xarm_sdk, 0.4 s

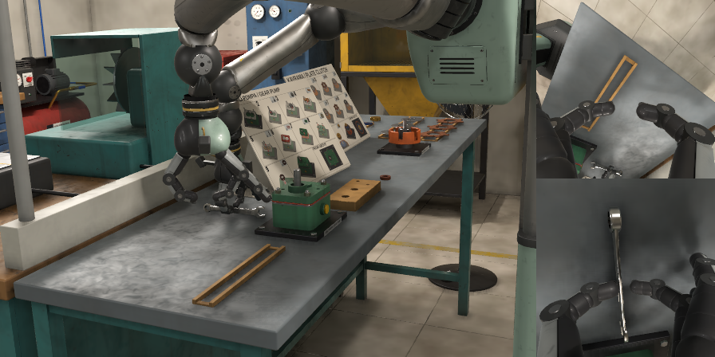R 618 -82 10, 3 -11 -99, -1 -99 11, 12, tips 0 -17 129, 23 83 143, 0 12 130, -23 90 139. L 414 378 179, 1 0 -100, 87 49 1, 24, tips 0 22 129, 23 -102 129, 0 -20 130, -23 -101 131. Base. Camera -187 1353 511, 43 -87 -25, -90 -43 -4
right.set_servo_cartesian([618.1, -81.8, 10.1, 173.4, -1.5, -0.2])
right.set_gripper_position(80)
right.move_thumb(0.0, -17.2, 128.7)
right.move_index(23.0, 82.5, 142.8)
right.move_middle(0.0, 12.4, 130.2)
right.move_ring(-23.0, 90.2, 139.2)
left.set_servo_cartesian([414.3, 377.6, 179.3, 179.4, 0.0, 119.3])
left.set_gripper_position(161)
left.move_thumb(0.0, 21.7, 128.8)
left.move_index(23.0, -102.4, 129.3)
left.move_middle(0.0, -19.9, 130.1)
left.move_ring(-23.0, -100.7, 130.9)
base.move(0.0, 0.0, 0.0)

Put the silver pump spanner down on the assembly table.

right.set_servo_cartesian([617.6, -87.4, 19.2, 175.0, -1.3, -0.2])
right.set_gripper_position(188)
right.move_thumb(0.0, -24.6, 129.5)
right.move_index(23.0, 100.7, 131.1)
right.move_middle(0.0, 21.1, 130.0)
right.move_ring(-23.0, 102.0, 130.4)
left.set_servo_cartesian([414.3, 377.3, 179.4, 179.4, 0.0, 119.3])
left.set_gripper_position(163)
left.move_thumb(0.0, 21.6, 128.9)
left.move_index(23.0, -101.7, 130.0)
left.move_middle(0.0, -20.0, 130.1)
left.move_ring(-23.0, -103.6, 128.0)
base.move(-0.1, 0.0, 0.0)
